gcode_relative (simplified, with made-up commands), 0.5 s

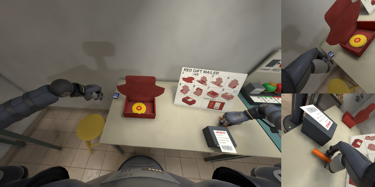R 378 -589 796, 0 0 -100, 6 100 0, 16, tips 15 31 124, 23 62 125, 6 62 125, -10 40 63, -21 39 57. L 470 253 977, 0 0 -100, -92 40 0, 0, tips 34 -65 102, 21 -42 64, 5 -40 64, -10 -37 59, -22 -37 55. Base. Head 0 50. Camera 127 0 1442, 64 0 -77, 0 -100 0

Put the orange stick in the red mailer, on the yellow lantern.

T1 G91 G1 X0.2 Y0.0 Z31.2 A0.0 B0.0 C0.0 S0.8
T1 M100 (index) 0.0 -1.1 0.0
T1 M100 (middle) 0.2 -1.4 -0.3
T1 M100 (ring) 0.1 -0.1 -3.4
T1 M100 (little) -0.5 0.3 -2.4
